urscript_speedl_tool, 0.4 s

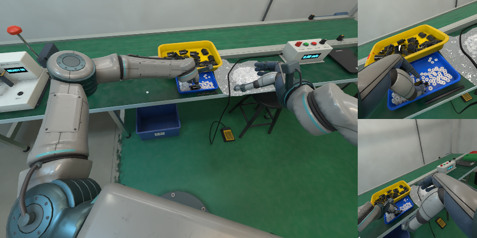R 210 302 348, -56 59 58, 67 -9 74, 93, tips 15 -10 122, 21 103 119, 4 105 123, -13 105 119, -28 101 98. L 92 527 560, 37 93 6, 17 -1 -99, 6, tips 15 -30 122, 15 -65 123, 6 -37 87, -8 -31 78, -18 -32 70. Camera 573, 0 84 54, 100 0 0

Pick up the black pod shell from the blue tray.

speedl(in_tool([0.000, 0.000, 0.000, 0.00, 0.00, 0.00]), a=5) # right
rq_move(0) # right
set_thumb([0.000, 0.000, 0.000]) # right
set_index([0.000, 0.000, 0.000]) # right
set_middle([0.000, 0.000, 0.000]) # right
set_ring([0.000, 0.000, 0.000]) # right
set_little([0.000, 0.000, 0.000]) # right
speedl(in_tool([0.010, 0.001, 0.053, 0.00, 0.00, 0.00]), a=5) # left
rq_move(239) # left
set_thumb([0.000, 0.000, 0.000]) # left
set_index([0.000, 0.000, 0.000]) # left
set_middle([0.000, 0.000, 0.000]) # left
set_ring([0.000, 0.000, 0.000]) # left
set_little([0.000, 0.000, 0.000]) # left
